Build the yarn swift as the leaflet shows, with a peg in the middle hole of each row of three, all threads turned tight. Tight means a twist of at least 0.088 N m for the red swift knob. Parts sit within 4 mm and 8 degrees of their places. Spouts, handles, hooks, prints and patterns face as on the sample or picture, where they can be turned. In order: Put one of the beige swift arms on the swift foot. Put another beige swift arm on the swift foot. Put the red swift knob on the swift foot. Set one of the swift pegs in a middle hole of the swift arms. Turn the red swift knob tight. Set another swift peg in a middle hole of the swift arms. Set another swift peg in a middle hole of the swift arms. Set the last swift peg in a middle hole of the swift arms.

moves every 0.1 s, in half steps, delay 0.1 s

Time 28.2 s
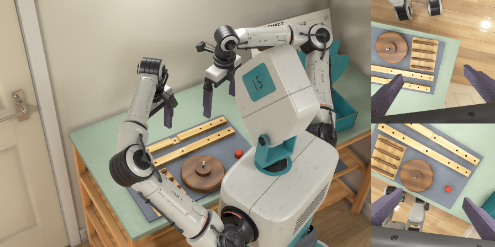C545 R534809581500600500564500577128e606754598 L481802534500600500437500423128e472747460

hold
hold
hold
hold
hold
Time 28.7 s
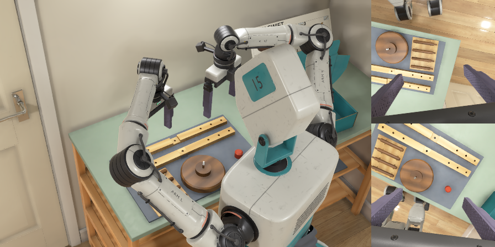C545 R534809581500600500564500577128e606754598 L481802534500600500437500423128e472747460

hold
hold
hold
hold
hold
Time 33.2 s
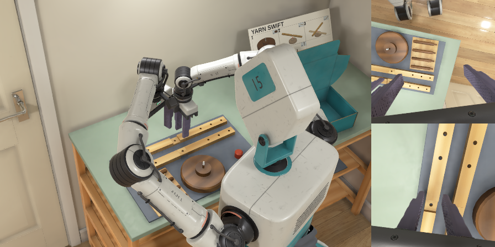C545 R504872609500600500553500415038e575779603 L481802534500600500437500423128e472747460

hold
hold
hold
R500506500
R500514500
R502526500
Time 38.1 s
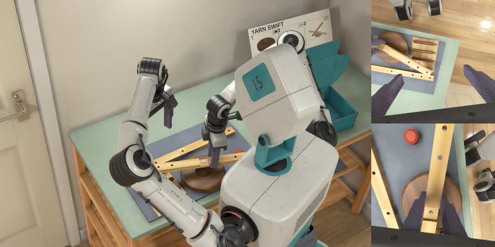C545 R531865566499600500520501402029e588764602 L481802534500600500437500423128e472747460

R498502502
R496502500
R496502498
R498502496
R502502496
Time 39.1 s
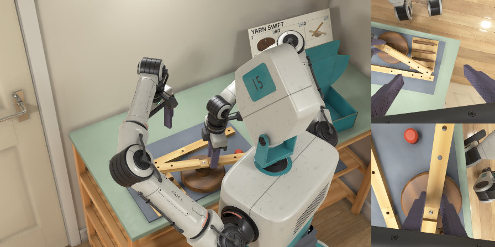C545 R530865566498600500520501402029e588764602 L481802534500600500437500423128e472747460

R500500502500500500500e500500500
hold
R498500500500500498500
R500500498
hold
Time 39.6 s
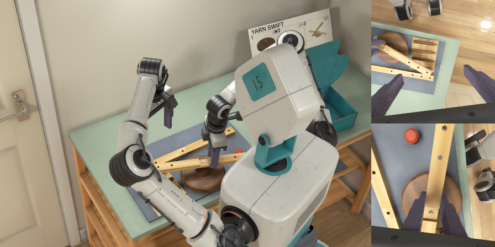C545 R530865566499600501520501402029e588764602 L481802534500600500437500423128e472747460

hold
R500494500500500500500
R502492500
R500492500
R500496500
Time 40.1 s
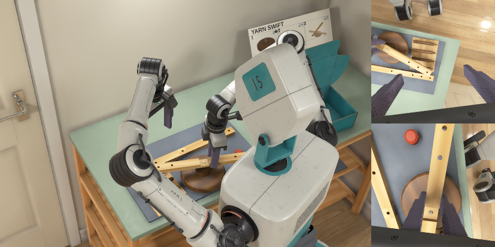C545 R531864566499600501520501402029e588764602 L481802534500600500437500423128e472747460

hold
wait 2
R498502500498502498500
hold
R498504500
hold
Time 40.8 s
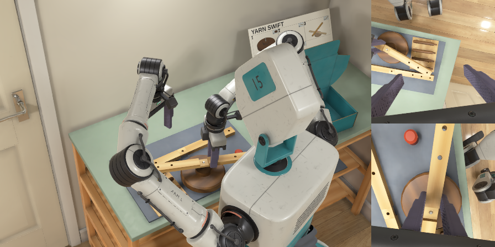C545 R530865566501600500519500402029e587764602 L481802534500600500437500423128e472747460

R500502498
R502500498
R504502498
R504502502
R504502504
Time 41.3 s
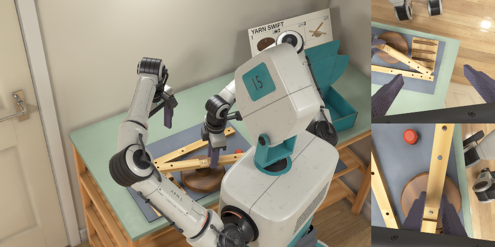C545 R531865566500600500519500402029e588764602 L481802534500600500437500423128e472747460

R500502504
R498502504
R498504502
R498506500
R500510498
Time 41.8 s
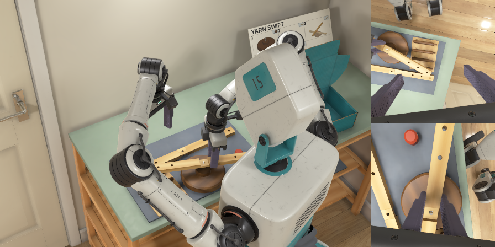C545 R531865566500600500519500402029e588764602 L481802534500600500437500423128e472747460

R500514498
R500500500500500500500
hold
hold
hold
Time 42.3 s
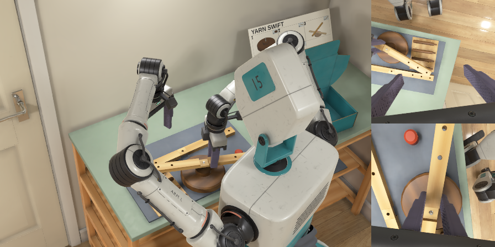C545 R531865566500600500519500402029e588764602 L480802534500600500437500423128e472747460

hold
hold
hold
R498496498
R498492498
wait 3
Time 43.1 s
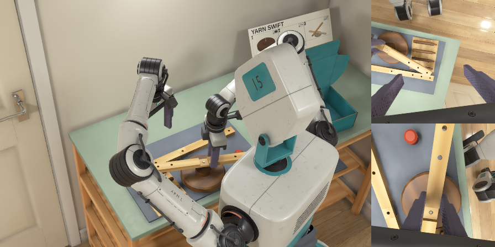C545 R530864566500600500519500402029e588764602 L481802534500600500437500423128e472747460

R500500500
R500502500
R500506500
R500506500
R500506500
R500506500
R500506500
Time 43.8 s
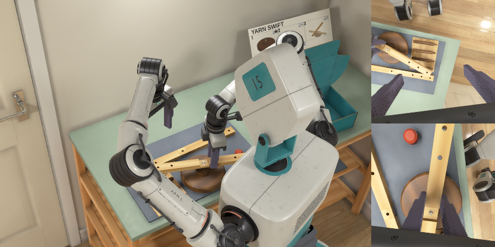C545 R531866566500600500519500402029e588765602 L481802534500600500437500423128e472747460

R500504500
R500504500
R500506500
R500506500
R500506500
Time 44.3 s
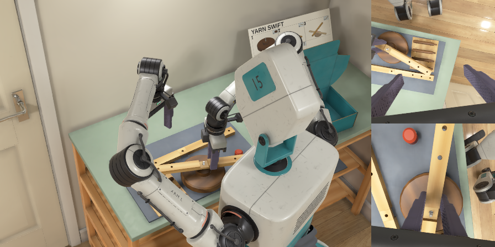C545 R531867566500600500519500402029e587765602 L481802534500600500437500423128e472747460

R500506500
R500506500
R500506500
R500506500
R500504500
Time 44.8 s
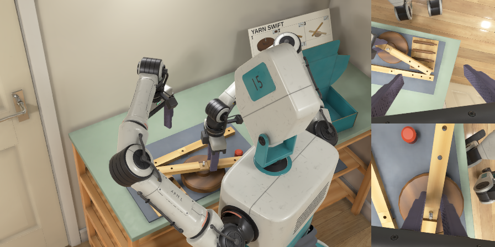C545 R531869566500600500519500402029e586766602 L481802534500600500437500423128e472747460

R500506500
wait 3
R500504502
R502504500
R500504498
hold
R498506500
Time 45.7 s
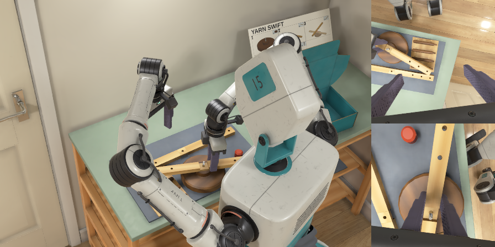C545 R531869566499600500519500402029e586766603 L481802534500600500437500423128e472747460

hold
R498504500
R498504502
R500504504
hold
R504504502
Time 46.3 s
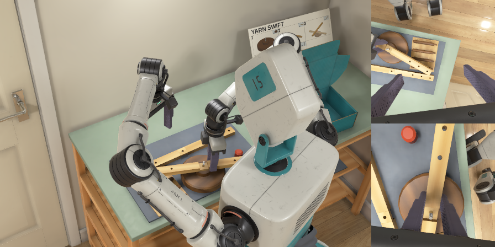C545 R530869566500600500519500402029e586767603 L481802534500600500437500423128e472747460

hold
R506506500500500498500
R506506498
R508506497
hold
R504506494
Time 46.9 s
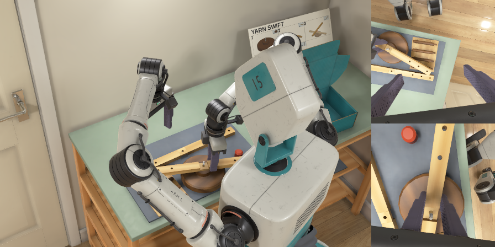C545 R531869566499600500519500402029e586767603 L481802534500600500437500423128e472747460

R502506494
hold
R500506496
R498504496
R498504498
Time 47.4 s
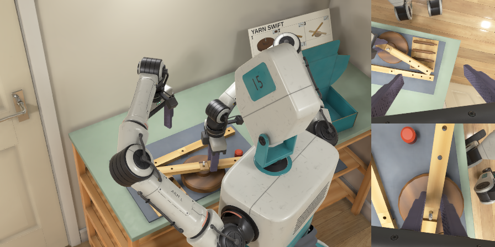C545 R531869566500600500519500402029e586766602 L481802534500600500437500423128e472747460

R498506500
R498506500
R498504502
R500504504
hold
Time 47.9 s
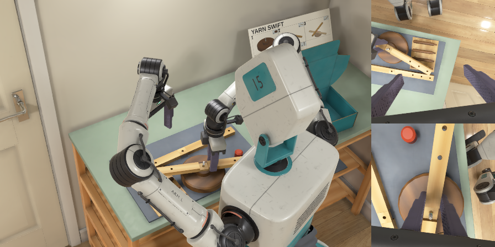C545 R530869566500600500519500402029e586767602 L481802534500600500437500423128e472747460

R502506502
R506506502
hold
R506504498
R504506498
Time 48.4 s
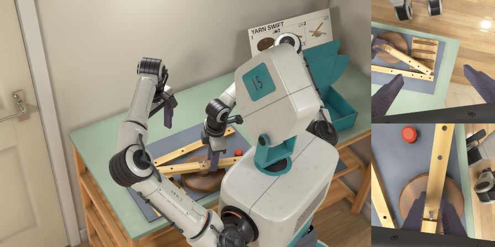C545 R531869566499600500520500402029e587767603 L481802534500600500437500423128e472747460

hold
R504506498
R502506496
R502506498
hold
R502504498498504500500
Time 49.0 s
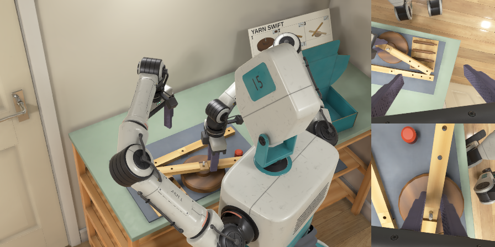C545 R531869566500600500520500402029e586767603 L481802534500600500437500423128e472747460

hold
R500506498500496500500
R500506498500492498500
R502506500
R502504498500502500500
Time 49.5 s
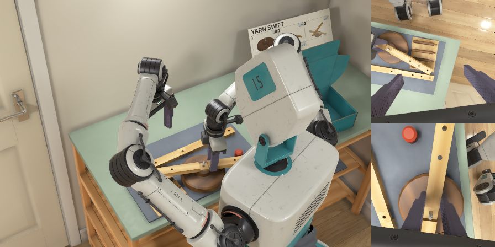C545 R531869566500600500521500402029e586767603 L481802534500600500437500423128e472747460

R502504498500506500500
R502506500
R502506500498500500500
R502506498500494500500
R500504498500494500500
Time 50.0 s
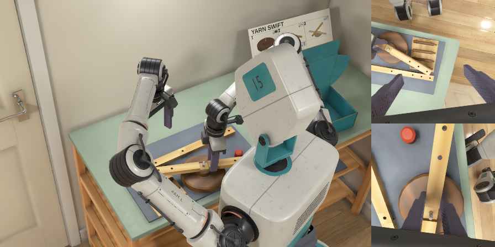C545 R531869566500600500519500402029e586767603 L481802534500600500437500423128e472747460

R502506500498500498500
R502506498498506500500
R500504496500506500500
R500506498500500498500
R500506498500494500500
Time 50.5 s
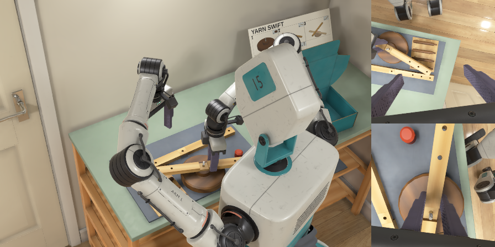C545 R531869566500600500518500402029e586767603 L481802534500600500437500423128e472747460

R500506500500494500500
R500504500498498500500
R500504498500504500500
R500506500500506500500
hold
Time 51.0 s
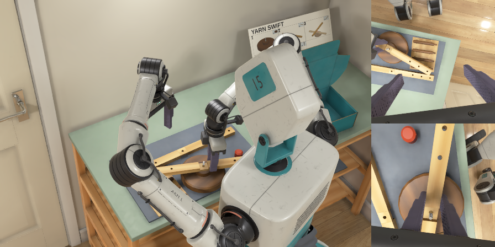C545 R530869566500600500519500402029e586767603 L481802534500600500437500423128e472747460

R502504502500496500500
R502504502500492500500
R502506504
R502506502500504500500
R504506502500508500500
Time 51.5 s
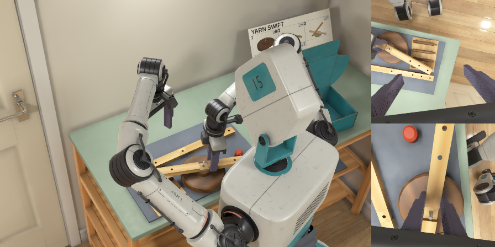C545 R530869566500600500521500402029e586767603 L481802534500600500437500423128e472747460

R506506500
R506506500500498498500
R506506500500494498500
R506506498500494498500
R504506496500502498500
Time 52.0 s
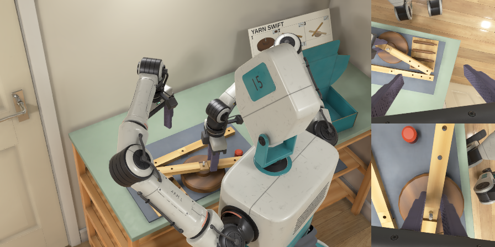C545 R531869566499600500521500402029e587767603 L481802534500600500437500423128e472747460

R504506496500506498500
R502506496
hold
R500506496498494500500
R498506498
